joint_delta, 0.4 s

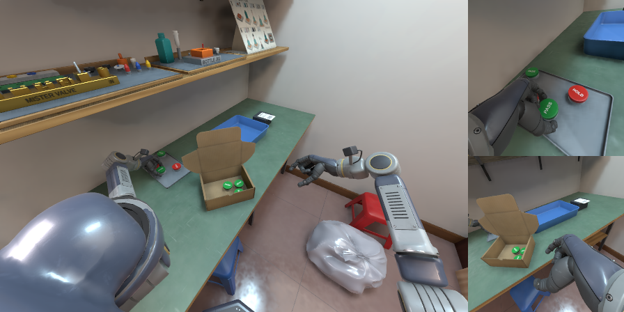R joints 9 59 -37 59 79 -77 4, 566 55 190, -45 55 -70, 78 63 0, 41, tips 15 8 124, 15 85 126, 7 43 75, -10 40 66, -21 39 60. L joints 77 47 -14 49 47 -69 -18, 405 687 24, 31 -32 -90, -71 -70 0, 35, tips 15 -13 124, 15 -81 125, 6 -43 74, -10 -40 66, -21 -39 60. Torso joints 556. Base. Head 31 40. Camera 106 46 626, 65 40 -65, 52 -85 0

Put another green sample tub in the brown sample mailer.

R500500500500500500500501t500500500i500500500m500500500r500500500l501500500 L500499500502500500500493t500496500i500505500m500500500r500500499l500500500 B500500500
